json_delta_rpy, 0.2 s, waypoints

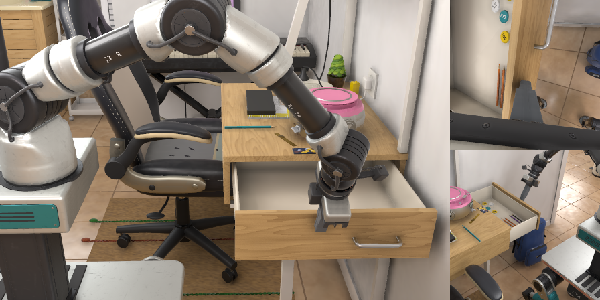R 588 55 86, 0 50 -87, 0 -87 -50, 0. Camera 365 -874 701, 1 91 -42, 100 -2 -1

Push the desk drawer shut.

{"arm": {"position": {"x": 0.3, "y": 61.5, "z": 0.0}, "rotation": {"roll": 0.3, "pitch": 0.0, "yaw": 0.0}}}
